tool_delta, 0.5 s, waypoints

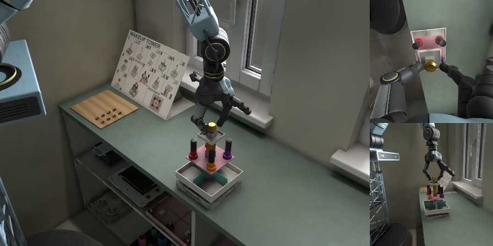R 89 730 980, 3 100 2, 80 -3 60, 39, tips 0 -32 175, 30 125 157, 0 30 178, -30 125 157. Base. Camera 1009, 0 59 80, 100 0 0

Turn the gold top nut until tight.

R501500501499504371501t500500500i500500500m500500500r500500500 B500500500
